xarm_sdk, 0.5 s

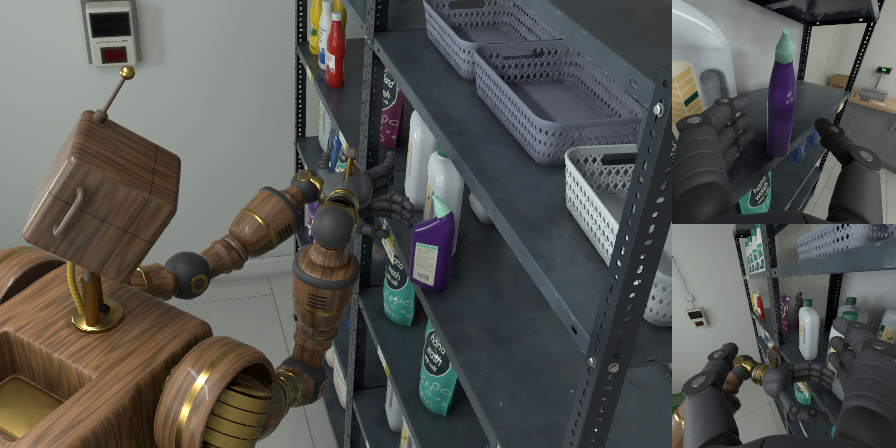R 627 -127 278, 94 35 0, 35 -94 1, 109, tips 0 -65 145, 23 62 147, 0 62 147, -23 62 147. L 703 -179 116, -9 -100 0, -100 9 0, 73, tips 0 46 145, 23 -44 146, 0 -44 146, -23 -44 146. Camera -641 -839 1094, 72 43 -55, 53 -85 3
right.set_servo_cartesian([626.8, -126.6, 278.4, 108.8, -89.7, 91.5])
right.set_gripper_position(735)
right.move_thumb(0.0, -64.8, 145.4)
right.move_index(23.0, 62.3, 147.0)
right.move_middle(0.0, 62.0, 146.9)
right.move_ring(-23.0, 62.1, 146.9)
left.set_servo_cartesian([702.7, -178.8, 116.1, -85.7, -89.8, 170.8])
left.set_gripper_position(491)
left.move_thumb(0.0, 46.1, 145.1)
left.move_index(23.0, -44.5, 146.5)
left.move_middle(0.0, -44.5, 146.5)
left.move_ring(-23.0, -44.5, 146.5)

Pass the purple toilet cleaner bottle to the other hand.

right.set_servo_cartesian([628.1, -126.5, 278.1, 110.3, -89.7, 90.0])
right.set_gripper_position(733)
right.move_thumb(0.0, -64.6, 145.5)
right.move_index(23.0, 62.7, 146.9)
right.move_middle(0.0, 62.6, 146.8)
right.move_ring(-23.0, 62.3, 146.9)
left.set_servo_cartesian([703.8, -213.2, 120.4, -70.2, -89.9, 155.7])
left.set_gripper_position(461)
left.move_thumb(0.0, 41.1, 145.1)
left.move_index(23.0, -41.5, 146.5)
left.move_middle(0.0, -41.5, 146.5)
left.move_ring(-23.0, -41.5, 146.5)
